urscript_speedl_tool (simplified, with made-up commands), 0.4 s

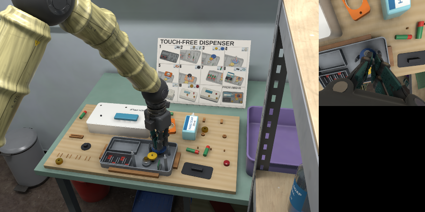R -59 776 828, 0 100 1, 72 0 -69, 8. Base. Camera 866, -5 59 80, 100 8 0

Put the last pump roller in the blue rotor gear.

speedl(in_tool([0.000, -0.002, 0.001, 0.00, 0.00, 0.00]), a=5)
rq_move(202)
set_base([0.000, 0.000, 0.000])
